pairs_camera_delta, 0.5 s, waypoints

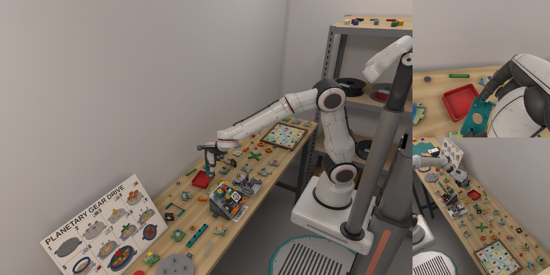R 14 156 1326, -11 86 50, -19 -52 84, 44, tips 21 22 177, 21 111 178, 9 64 90, -14 60 80, -31 59 72. Base. Camera 1004, -8 -84 -54

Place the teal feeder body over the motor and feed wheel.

position x=+119 y=-10 z=+39 rotation rx=+3.4 ry=+30.6 rz=+18.7 grip=-15 thumb thumb_x=+1 thumb_y=+12 thumb_z=-2 index index_x=+1 index_y=-12 index_z=-1 middle middle_x=+0 middle_y=+0 middle_z=+0 ring ring_x=+0 ring_y=+0 ring_z=+0 little little_x=+1 little_y=+0 little_z=+0 | base forward=+0 left=+0 turn_left=+0.0
